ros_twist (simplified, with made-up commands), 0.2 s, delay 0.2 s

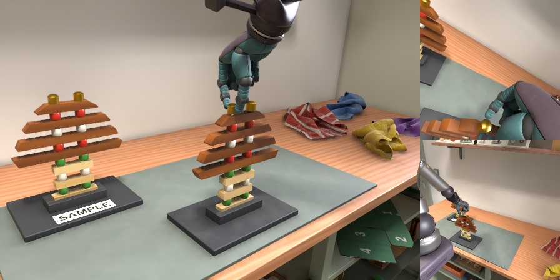R 467 107 246, 0 1 -100, 96 -26 -1, 11, tips 14 29 124, 17 66 125, 7 45 71, -10 41 63, -22 41 57. Base. Camera 29 537 394, 71 -62 -33, -64 -77 4

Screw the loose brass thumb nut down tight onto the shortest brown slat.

twist: {linear: {x: 0.000, y: 0.000, z: 0.000}, angular: {x: 0.00, y: 0.00, z: 0.00}}
gripper: {position: 0.000}
thumb: {thumb_x: 0.015, thumb_y: 0.025, thumb_z: -0.004}
index: {index_x: -0.010, index_y: -0.022, index_z: -0.004}
middle: {middle_x: 0.000, middle_y: 0.000, middle_z: 0.000}
ring: {ring_x: 0.000, ring_y: 0.000, ring_z: 0.000}
little: {little_x: 0.000, little_y: 0.000, little_z: 0.000}
cmd_vel: {linear: {x: 0.000, y: 0.000}, angular: {z: 0.00}}
